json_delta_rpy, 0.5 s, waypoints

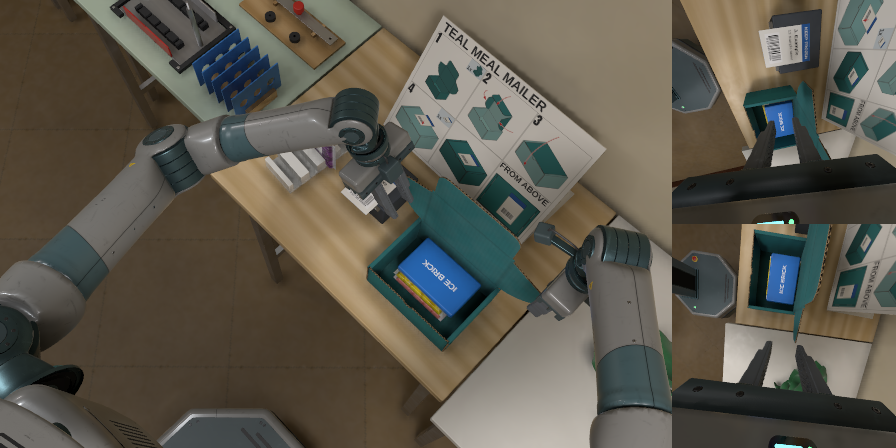R 737 -219 271, -1 8 -100, 100 0 -1, 44. L 704 85 229, 12 -34 -93, 99 2 12, 31. Base. Camera 291 -187 1333, 25 27 -93, 71 -70 -1

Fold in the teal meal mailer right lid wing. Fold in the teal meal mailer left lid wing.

{"right": {"position": {"x": 25.9, "y": 30.7, "z": -12.8}, "rotation": {"roll": -12.4, "pitch": 0.1, "yaw": 0.2}, "grip": 0.23}, "left": {"position": {"x": 61.1, "y": 71.8, "z": 9.0}, "rotation": {"roll": -9.8, "pitch": 7.0, "yaw": -2.1}}}
